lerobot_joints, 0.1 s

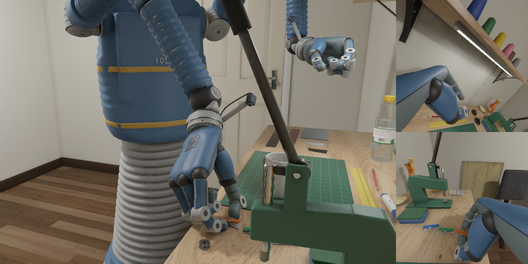R joints 106 -11 17 75 75 41 -6, 872 -92 2, 41 25 -88, 51 -86 -1, 14, tips 30 47 176, 32 104 178, 11 70 120, -18 64 107. L joints 144 21 -22 133 -41 69 72, 659 377 314, 61 -68 -40, -77 -63 -10, 11, tips 27 -49 198, 29 -101 199, 11 -70 120, -18 -65 106. Torso joints 341. Camera 1374 -383 344, -89 39 -24, 40 91 0
{"right_j1.pos": 105.5, "right_j2.pos": -11.1, "right_j3.pos": 17.3, "right_j4.pos": 75.4, "right_j5.pos": 74.6, "right_j6.pos": 40.7, "right_j7.pos": -6.0, "right_grip.pos": 9, "right_thumb_x.pos": 29.6, "right_thumb_y.pos": 47.0, "right_thumb_z.pos": 175.8, "right_index_x.pos": 31.6, "right_index_y.pos": 103.6, "right_index_z.pos": 177.9, "right_middle_x.pos": 10.6, "right_middle_y.pos": 69.7, "right_middle_z.pos": 119.9, "right_ring_x.pos": -18.1, "right_ring_y.pos": 64.2, "right_ring_z.pos": 106.6, "left_j1.pos": 143.7, "left_j2.pos": 21.4, "left_j3.pos": -21.8, "left_j4.pos": 133.0, "left_j5.pos": -40.6, "left_j6.pos": 69.2, "left_j7.pos": 72.0, "left_grip.pos": 7, "left_thumb_x.pos": 26.6, "left_thumb_y.pos": -48.9, "left_thumb_z.pos": 197.7, "left_index_x.pos": 28.8, "left_index_y.pos": -100.5, "left_index_z.pos": 199.4, "left_middle_x.pos": 10.9, "left_middle_y.pos": -70.3, "left_middle_z.pos": 119.5, "left_ring_x.pos": -18.3, "left_ring_y.pos": -64.7, "left_ring_z.pos": 106.3, "t1.pos": 341.2}

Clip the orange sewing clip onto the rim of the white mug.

{"right_j1.pos": 105.6, "right_j2.pos": -11.1, "right_j3.pos": 17.3, "right_j4.pos": 75.5, "right_j5.pos": 74.5, "right_j6.pos": 40.8, "right_j7.pos": -5.8, "right_grip.pos": 8, "right_thumb_x.pos": 29.2, "right_thumb_y.pos": 48.8, "right_thumb_z.pos": 176.1, "right_index_x.pos": 31.6, "right_index_y.pos": 101.6, "right_index_z.pos": 178.0, "right_middle_x.pos": 10.5, "right_middle_y.pos": 70.3, "right_middle_z.pos": 119.8, "right_ring_x.pos": -18.1, "right_ring_y.pos": 64.2, "right_ring_z.pos": 106.0, "left_j1.pos": 143.8, "left_j2.pos": 21.4, "left_j3.pos": -21.9, "left_j4.pos": 133.1, "left_j5.pos": -40.6, "left_j6.pos": 69.2, "left_j7.pos": 72.0, "left_grip.pos": 7, "left_thumb_x.pos": 26.6, "left_thumb_y.pos": -49.3, "left_thumb_z.pos": 197.8, "left_index_x.pos": 28.7, "left_index_y.pos": -101.1, "left_index_z.pos": 199.5, "left_middle_x.pos": 10.8, "left_middle_y.pos": -70.1, "left_middle_z.pos": 119.1, "left_ring_x.pos": -18.3, "left_ring_y.pos": -64.6, "left_ring_z.pos": 105.8, "t1.pos": 341.1}
